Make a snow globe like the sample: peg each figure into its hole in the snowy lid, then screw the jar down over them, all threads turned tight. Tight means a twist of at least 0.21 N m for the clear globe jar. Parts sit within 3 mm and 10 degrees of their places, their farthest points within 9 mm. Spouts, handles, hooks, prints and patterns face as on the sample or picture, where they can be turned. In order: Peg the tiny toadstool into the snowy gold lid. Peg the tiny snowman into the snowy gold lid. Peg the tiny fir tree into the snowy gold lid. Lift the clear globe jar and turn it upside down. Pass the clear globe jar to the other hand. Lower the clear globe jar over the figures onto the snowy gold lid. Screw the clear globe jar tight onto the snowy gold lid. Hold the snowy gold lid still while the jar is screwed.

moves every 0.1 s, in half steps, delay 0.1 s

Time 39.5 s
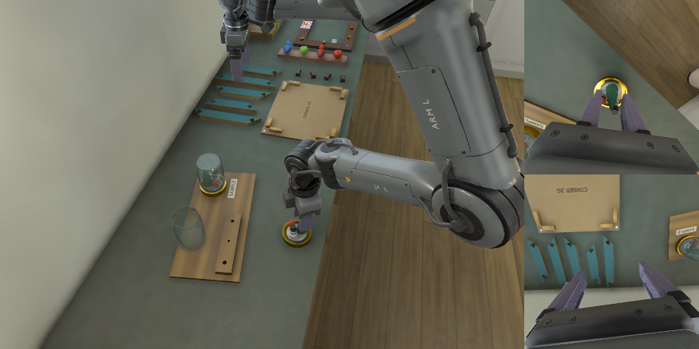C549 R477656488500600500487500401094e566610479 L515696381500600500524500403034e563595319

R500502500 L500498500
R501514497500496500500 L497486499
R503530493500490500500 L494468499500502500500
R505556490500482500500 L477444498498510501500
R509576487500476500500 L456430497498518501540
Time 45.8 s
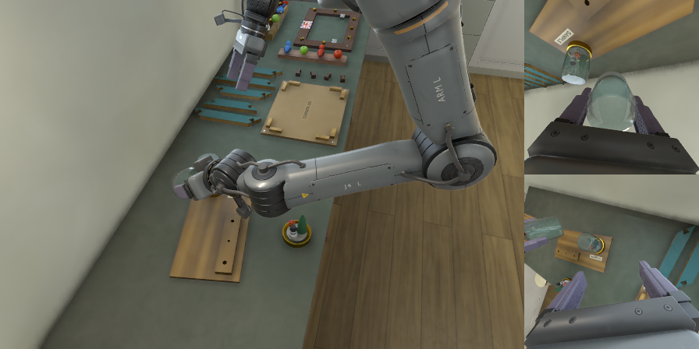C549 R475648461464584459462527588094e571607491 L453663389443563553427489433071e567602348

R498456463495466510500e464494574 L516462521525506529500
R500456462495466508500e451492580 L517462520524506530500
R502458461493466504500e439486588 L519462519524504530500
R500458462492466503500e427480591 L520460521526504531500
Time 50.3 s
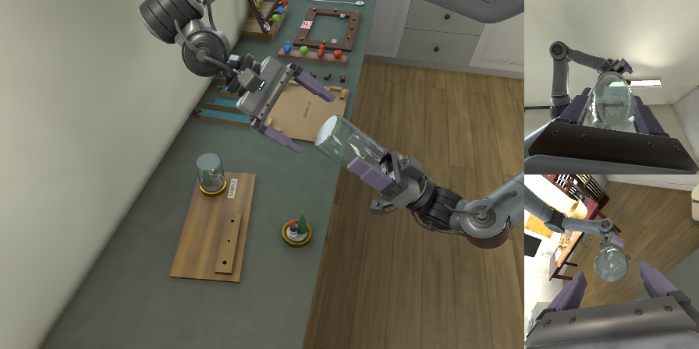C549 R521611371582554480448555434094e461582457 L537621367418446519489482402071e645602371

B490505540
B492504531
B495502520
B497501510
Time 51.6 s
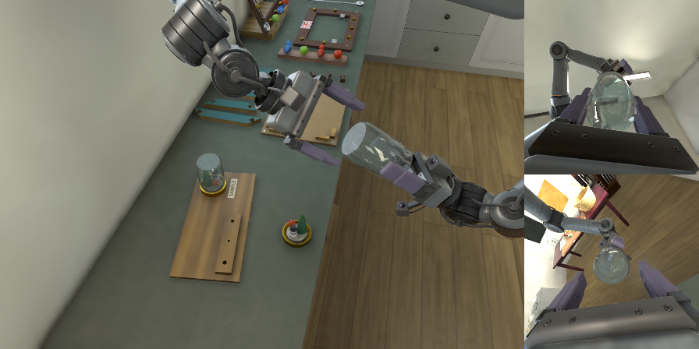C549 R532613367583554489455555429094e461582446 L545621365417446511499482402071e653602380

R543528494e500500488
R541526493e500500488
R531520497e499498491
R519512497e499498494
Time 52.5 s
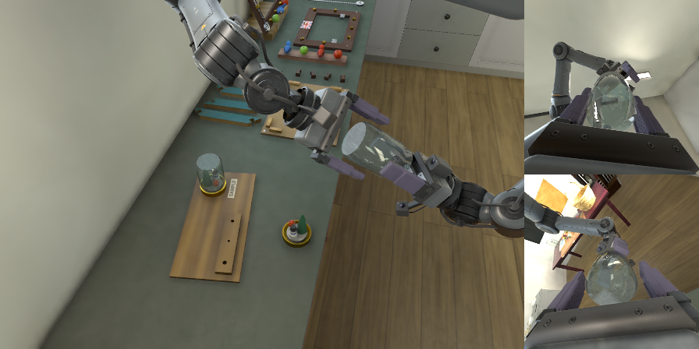C549 R542619366584554490455555430094e460581443 L545621365417446511499482402071e653602380

hold
hold
hold
hold
L500500500500500500513
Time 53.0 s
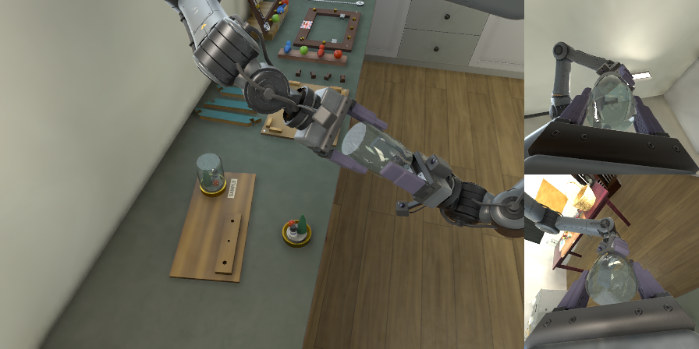C549 R542619366584554490455555430073e460581443 L545621365417446511499482402071e653602380

hold
hold
hold
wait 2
L502502499500500500510
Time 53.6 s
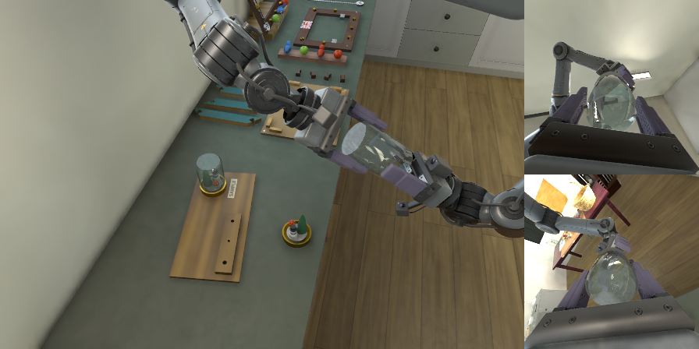C549 R542619366584554490455555430073e460581443 L545621365417446511499482402084e653602380

R496498500 L513510499
R491496501 L530518495
R485496502 L550532492
R482500504499496503500 L560544493501500497500
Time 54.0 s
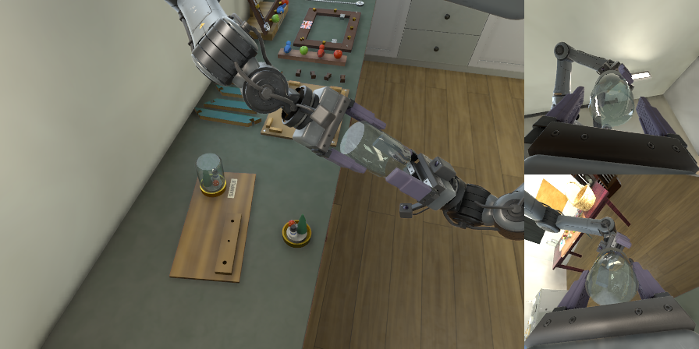C549 R541618366584554490456555430072e459580443 L550624364417446511499482402094e656602376

R476522510504492510500e483476485 L540552496499502491500
R473550517508488516500e479468473 L508556502499504484500
R464570522509484525500e479464466 L479564508500504474500
R462580526506482532500e482464460 L465576512499504465500
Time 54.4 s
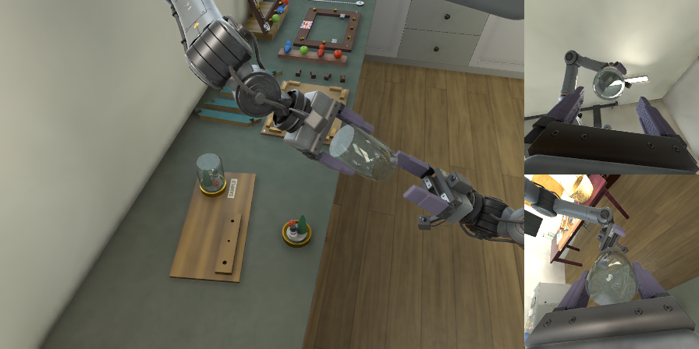C549 R535625369579561497456554428072e456574439 L556636364412454513495482402094e657602372

R461580524503482536500e487470464 L464582513497506462500
R462574522500484538500e494482471 L462584512499508461500
R464568518497486537500 L462584512499506461500
R467564519495488536500 L462584512499506461500
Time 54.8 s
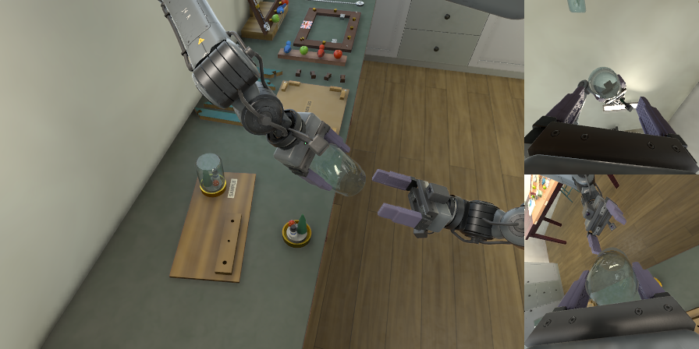C549 R527642374560580507452543423072e454570432 L548654367404480517486484402094e653603375

R469560515495490536500 L465584512499506461500
R470556512493490538500 L465584512499506461500
R470552512493490538500 L465584512500508462500
R471548511492490536500 L466584514502508461500
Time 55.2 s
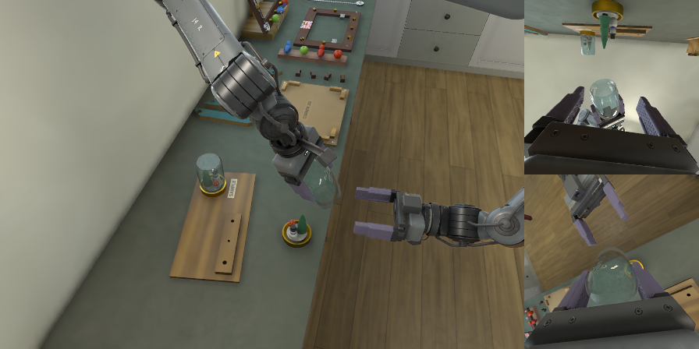C549 R520656377535593507449525418072e456572429 L540672370403509522477489403094e646606376

R472544508490492537500 L468582513499508461500
R473544510490492537500 L469580515499506461500e457514503
R479540508490494530500 L471572511499506465500e456514502
R485536507493496523500 L478560509501506471500
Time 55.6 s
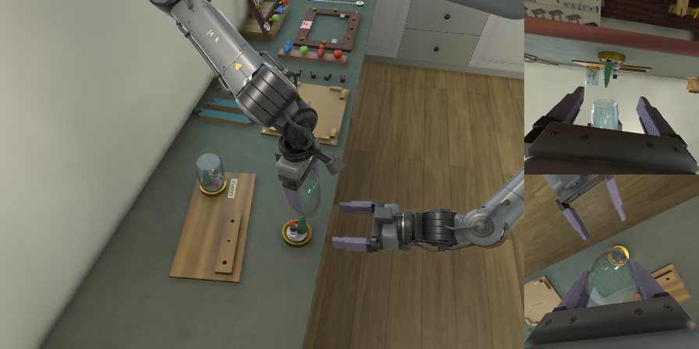C549 R514666379508600502451506413072e458575426 L533690373410535527470496405094e637609376

R492526503 L487538506500504481500
R497516499499498506500 L496516500
L498506501501500497500
R500502500500500500500 L500500500
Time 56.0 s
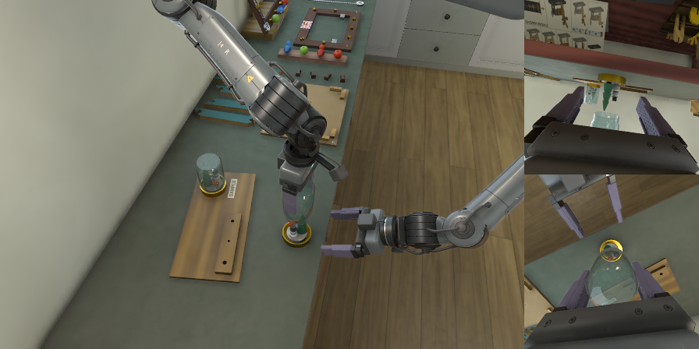C549 R512671380499600500452500412072e459577425 L530697374416545529467500405094e634610375

hold
hold
hold
R501508502
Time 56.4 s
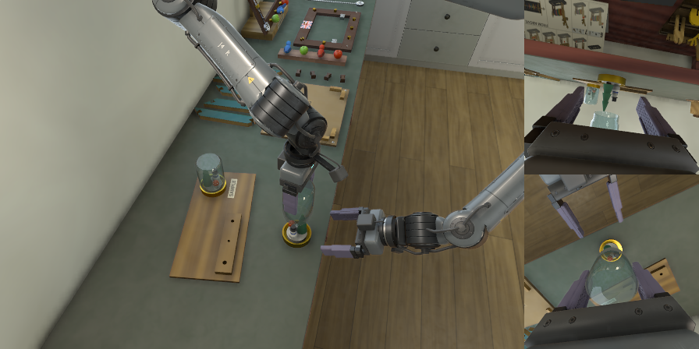C549 R512671380500600500452500412072e459577426 L530697374416545529468500405094e634610375

R501520502
R504538502502500499500
R503552501
R501560502
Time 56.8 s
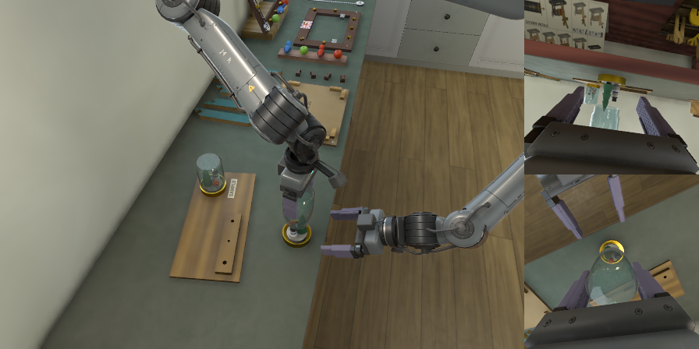C549 R512678380500600501452501412072e462580426 L530697374416545529468500405094e634610375

R500560500
R500544500
R500528500
hold
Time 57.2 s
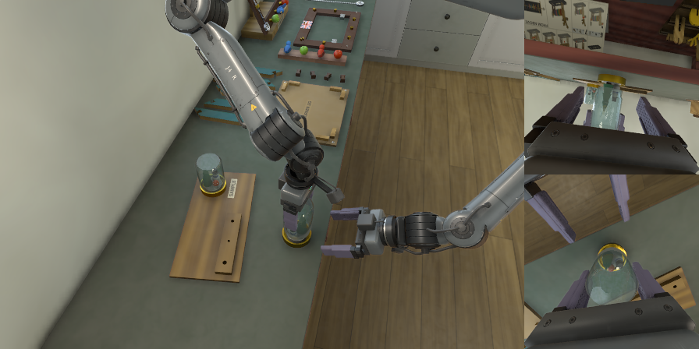C549 R512689380500600501452501412072e464583426 L530697374416545529468500405094e634610375

R500502500
hold
hold
R500500500
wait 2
R500504500
R500508500
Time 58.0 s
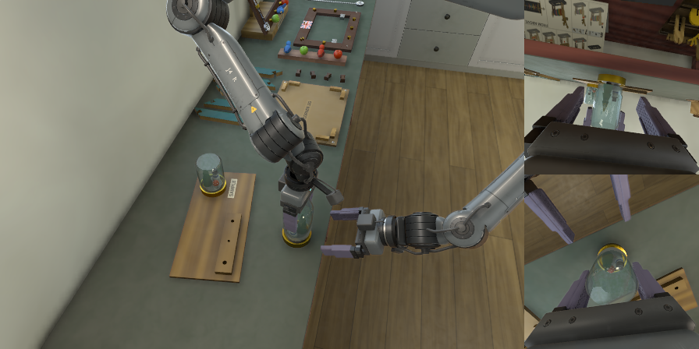C549 R512689380500600501452501412072e465583426 L530697374416545529467500405094e634610375

R502512499
R500516500
R500518500
R500518500
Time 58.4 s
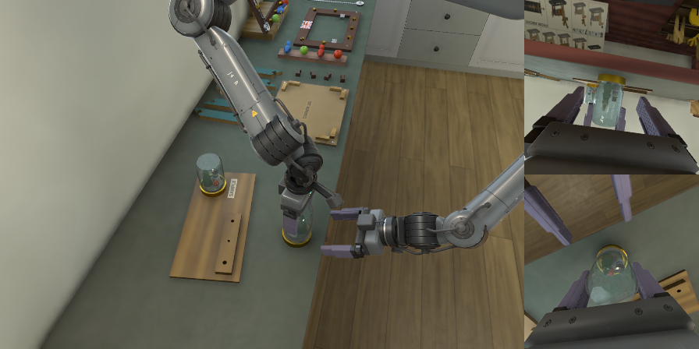C549 R513693380500600501452501412072e466585425 L530697374416545529468500405094e634610375

R500512500
R499512503500504500500
R500512504500520500500
R500512504500540500500
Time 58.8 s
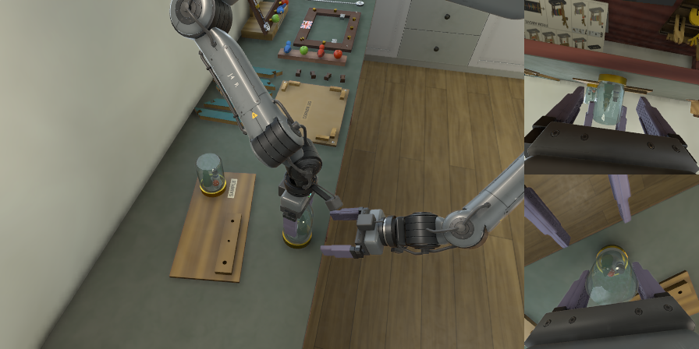C549 R513693379500600500447501415072e466585426 L530697374416545529467500405094e634610375

R500512504500564500500
R500512504500584500500
R500512504500592500500
R500512504502592499500
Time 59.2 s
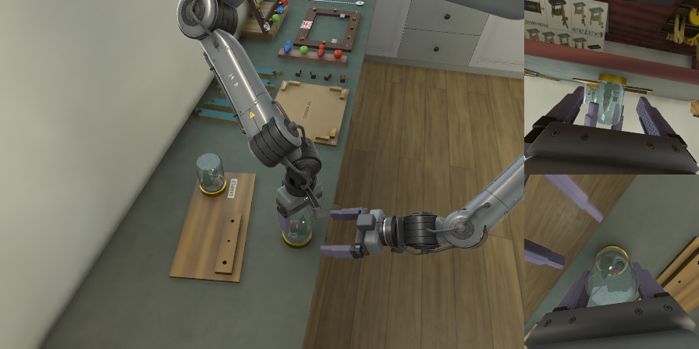C549 R513693379500600500409500457072e469590432 L530697374416545529467500405094e634610375

R500512504502594499500
R501512506502594499500
R501512506502592499500
R501512506502594499500
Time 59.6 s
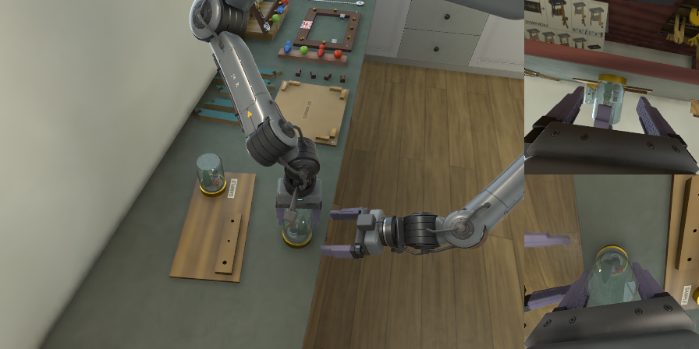C549 R512693379500600500403500525072e474595439 L530697374416545529467500405094e634610375

R501512506502594499500
R501510506502590499500
R501510506502574499500
R501508506502554499500
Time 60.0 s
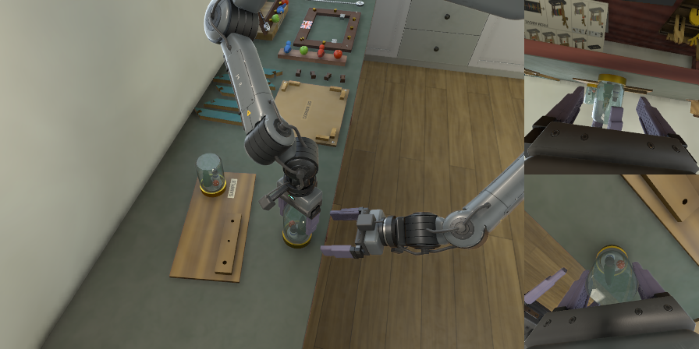C549 R512693380500600500437500578072e479599445 L530697374416545529467500405094e634610375

R502498503502530499500
R502484503
R500458500
R497440499
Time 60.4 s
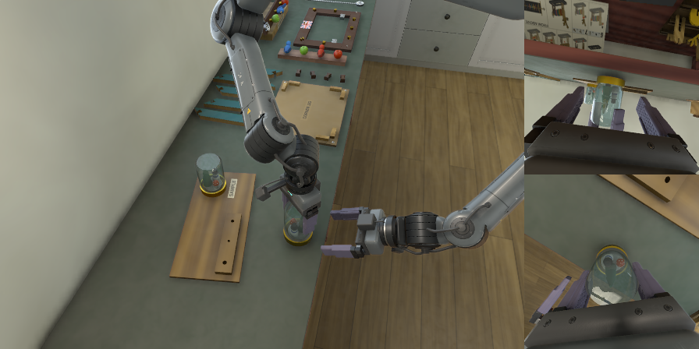C549 R513689380501600500448500586072e480600446 L530697374416545529467500405094e634610375

R498446501
R500464500
R499482498
hold
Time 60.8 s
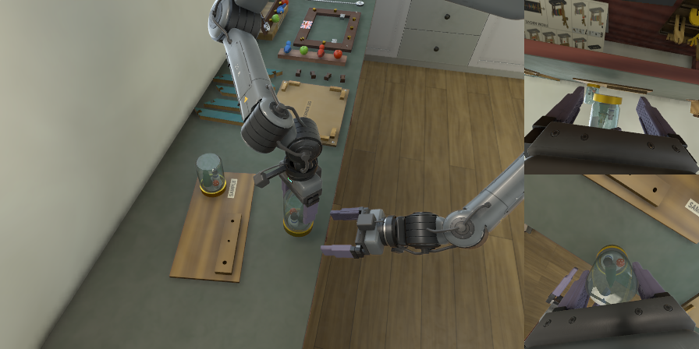C549 R512680380500600500448500586072e479599446 L530697374416545529467500405094e634610375

R502500499
hold
hold
hold
L490500504
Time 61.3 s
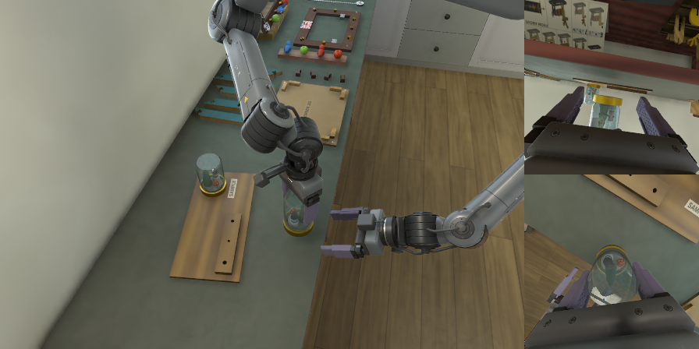C549 R513680380500600500448500586072e479599445 L530697374416545529467500405094e634610375

L478500509
R498500501 L458500517
L444500521
L437500523
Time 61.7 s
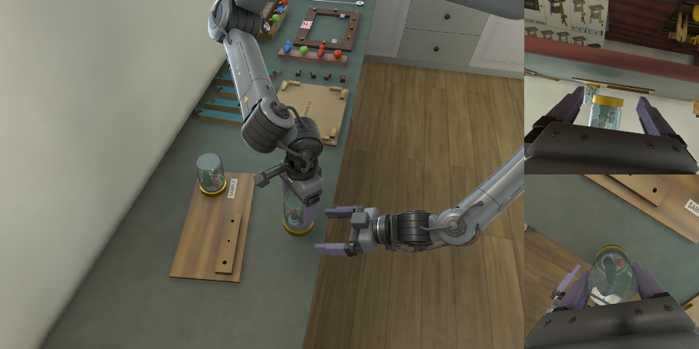C549 R513681380501600500448500585072e479599446 L524697376416545529467500405094e628611375

L440500521
L456500516497500499500
L473500510
L489500505
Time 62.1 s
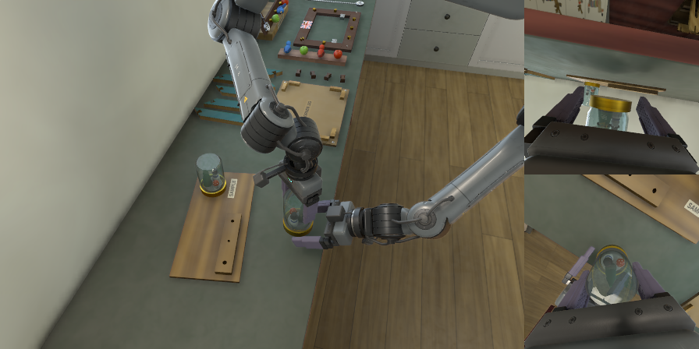C549 R512680380500600500448500585072e479599446 L512697380416545529468499405094e621612376

hold
hold
L501500502500500500474
hold
hold
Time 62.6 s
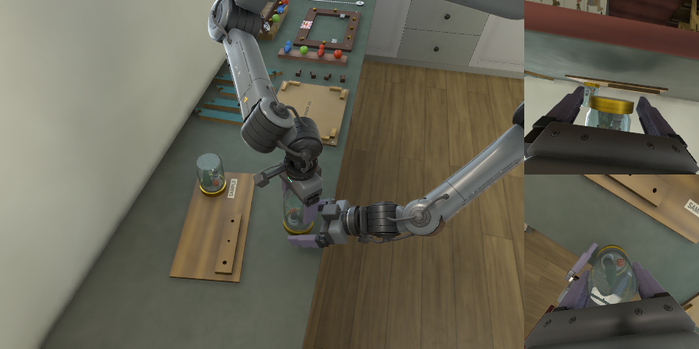C549 R512681380501600500448500585072e479599446 L512697381416546529467499405094e621612376

hold
hold
hold
hold
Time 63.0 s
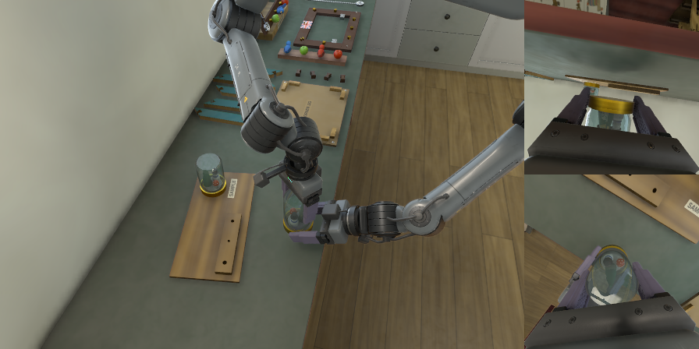C549 R513681380501600500448500586072e479599446 L512697381416546529468499405073e621612376

hold
R500500500500504500500 L500500500500500500495
R500500500500522500500
R500500500500544500500e498498497
R500500500500572500500e498498497
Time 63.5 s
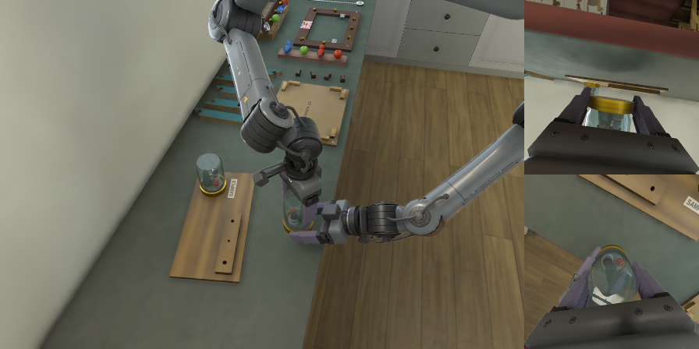C549 R512681380501600500458500591072e479599446 L512697381416546529467499405072e621612376

R499498498500592500500e498498497
R502498499500602500500e503502501
R502498499500604500500e503500501 L500498500
R502500499500604500500e496496498
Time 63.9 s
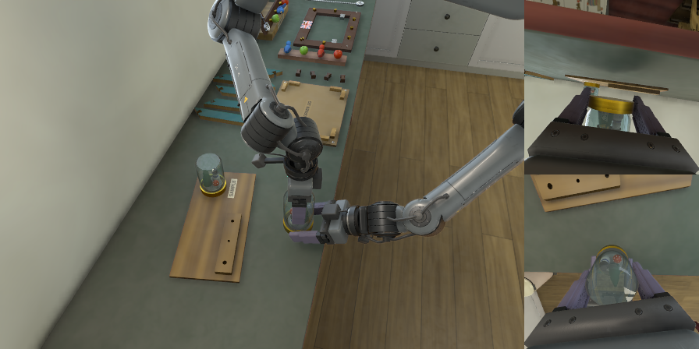C549 R512681380500600501526499596072e480599446 L512697381416546529468499405072e621612376

R499500498500604500500e497498499
R499500498500604500500e501500502
R502500499500604500500e499500503
R502500499500604500500e502502503
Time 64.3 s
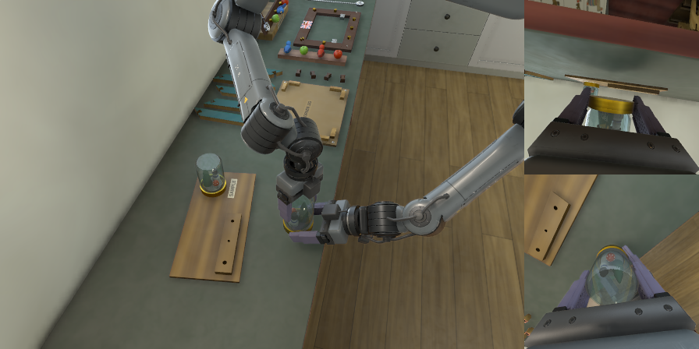C549 R512681380500600501587499549072e480599445 L512697380416546529468499405072e621612376

R501498497500604500500e499502503
R501498497498604501500e500502504
R499498498498604501500e499500506
R499500498497604499500e499498506
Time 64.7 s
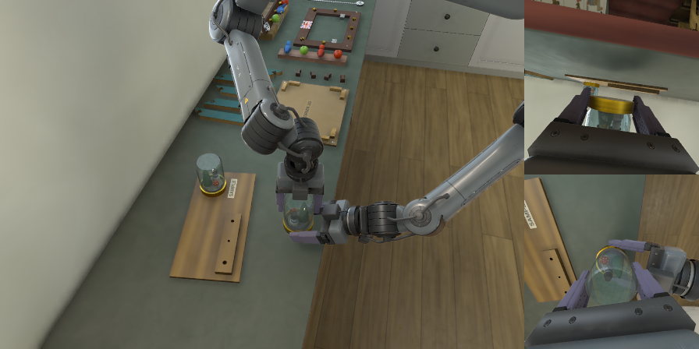C549 R513681380500600501596500473072e480600445 L512697380416545528468499405072e621612376

R499500498497602499500e503502508
R499498498498604501500
R501498497498602501500 L501498502
R501498497498584501500
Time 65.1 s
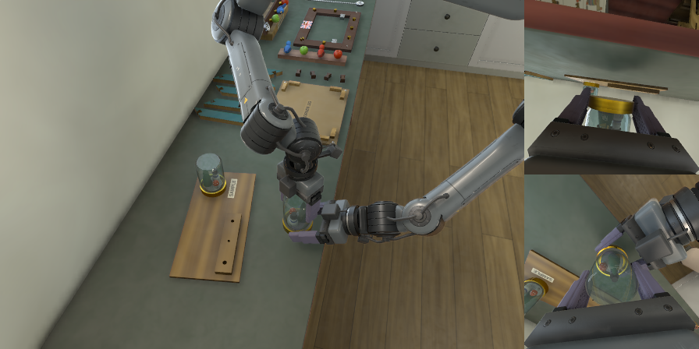C549 R513681380500600501550501413072e484602447 L511697380416546528468499405072e621612377

R500498496498566501500e544522522
R500498496498560501500e591540532
R501500497497562499500
R502500499498572501500
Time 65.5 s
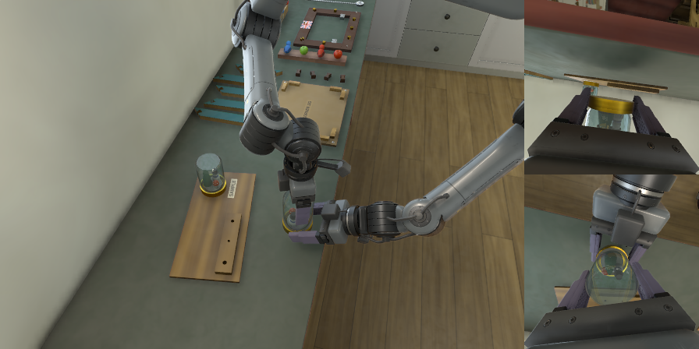C549 R513680380501600501500501400072e502610452 L511697380416545528468499405072e621612376

R498498501498582501500
R498498501498592501500e604506546
R494498501499600503500 L498498504
R497498502499602503500
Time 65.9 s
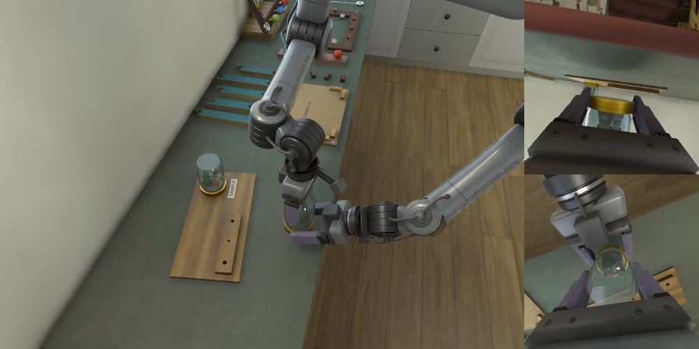C549 R513681380501600501440501420072e527613459 L511697380416545529467499406072e621612376

R497498499499598503500
R491498496498600501500
R494500501498586501500
R501500502500558500500
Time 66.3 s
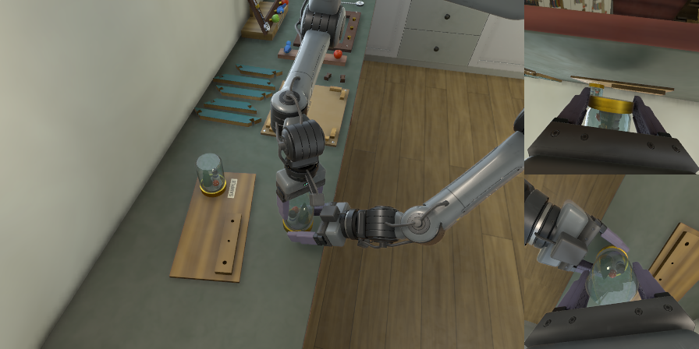C549 R513680380501600501406501466073e531611466 L512697381419546536460500408073e620613372

R494500494500546500500
R498500497499528498500
hold
R499500498498516501500
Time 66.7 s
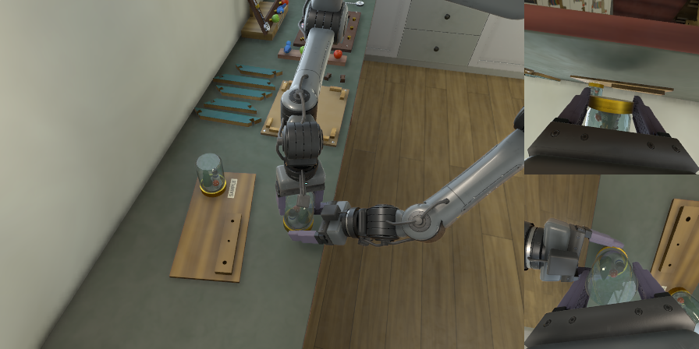C549 R513681380501600501401501484073e532611466 L512697381418546534461500408073e620612374

hold
R499500498
hold
L498500497500486500513
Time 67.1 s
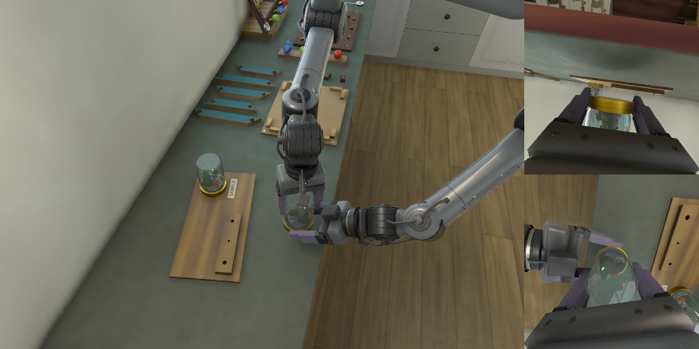C549 R513680380500600501401500485073e532611467 L512697381418546534462500407073e620612374

hold
R499500498
L499498498498490501500
R500500500500500500500
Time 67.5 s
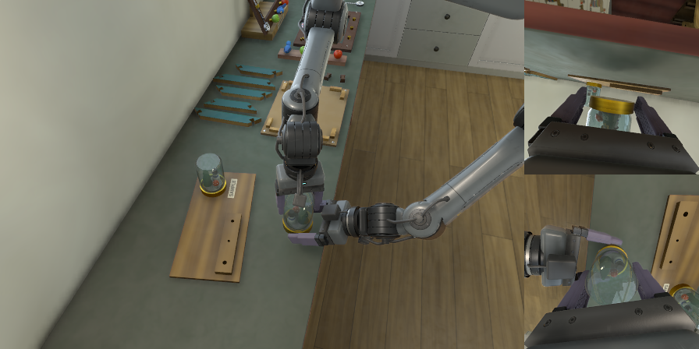C549 R512680380500600500400500491072e532611467 L512697381416546530466500406086e621612376

R500502500 L510498496
R500504500 L522494491
R503518501 L544490484
R502534499e500500496 L564484478
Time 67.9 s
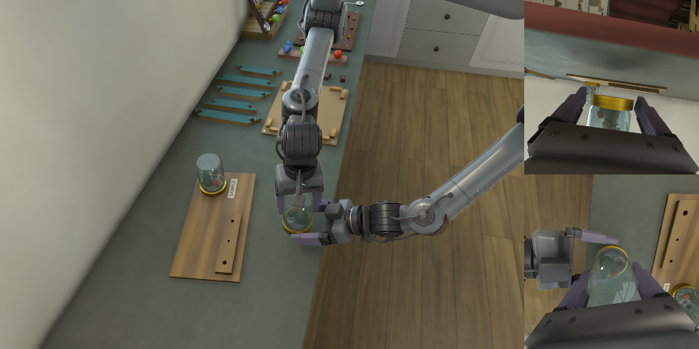C549 R512681380500600500400500491072e531611467 L515695380416546529468500405086e626611377

R502544499 L569482475
R503548501 L563484477e551488506
R498542501 L540490484
R498528501e510502489 L517494494
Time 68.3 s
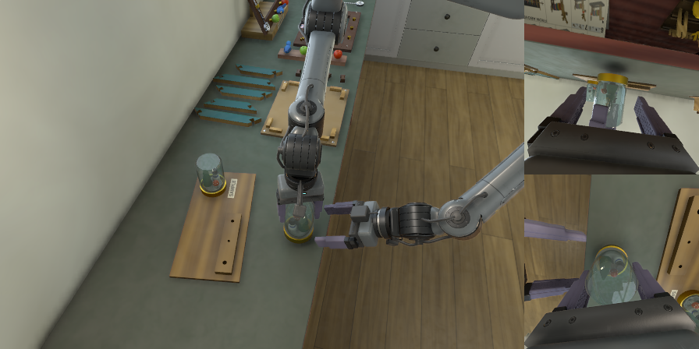C549 R513691380500600500400500491072e531611465 L529692375416546529468500405086e637609378

R500514500 L508498497
R503506501500500500514
L498500501
R498504501502500499500
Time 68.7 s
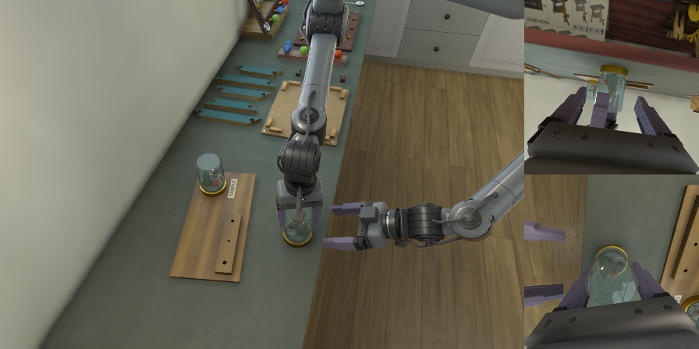C549 R513694380500600500400500491072e532611464 L531692374416546529468500405086e638608378

hold
hold
hold
R500498500
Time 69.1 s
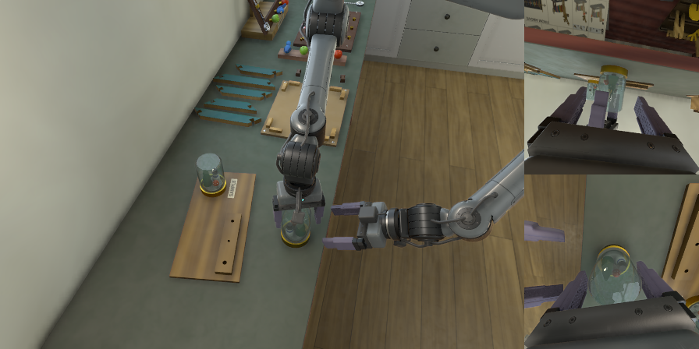C549 R512694380500600500400501491086e532612464 L530692374416546529468500405086e638608378

R500488500
R500476500e510498505
R501452502e511498507
R503430501
